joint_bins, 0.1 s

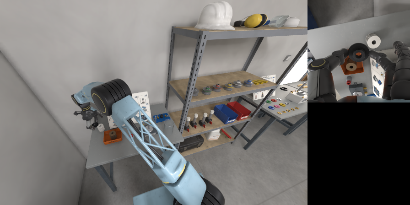R joints -34 50 2 69 -3 59 49, 751 480 951, 3 0 -100, 98 -22 3, 53, tips 0 -39 176, 30 95 176, 0 37 178, -30 95 176. Torso joints 492. Camera 23 179 1656, 76 -22 -61, -28 -96 0

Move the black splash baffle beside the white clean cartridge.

133 133 131 119 126 131 112 64 128 128 128 128 128 128 128 128 128 128 128 128 128
